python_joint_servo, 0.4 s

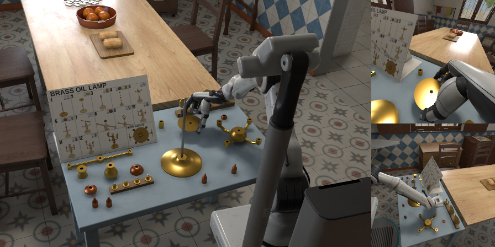R joints 7 41 92 54 45 -78, 733 91 817, -13 42 -90, 95 30 0, 74, tips 21 2 177, 21 131 179, 9 64 89, -14 60 80, -31 59 72. Torso joints 462. Camera -686 578 1975, 75 -24 -62, -27 -96 5
arm.servo_j([0.128, 0.714, 1.604, 0.945, 0.783, -1.366])
arm.gripper.move(0.074)
arm.move_thumb(0.021, 0.002, 0.177)
arm.move_index(0.021, 0.131, 0.179)
arm.move_middle(0.009, 0.064, 0.089)
arm.move_ring(-0.014, 0.060, 0.080)
arm.move_little(-0.031, 0.059, 0.072)
torso.move(0.462)

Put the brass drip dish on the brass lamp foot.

arm.servo_j([0.129, 0.589, 1.550, 0.678, 1.035, -1.317])
arm.gripper.move(0.059)
arm.move_thumb(0.022, 0.020, 0.178)
arm.move_index(0.022, 0.114, 0.180)
arm.move_ring(-0.015, 0.060, 0.080)
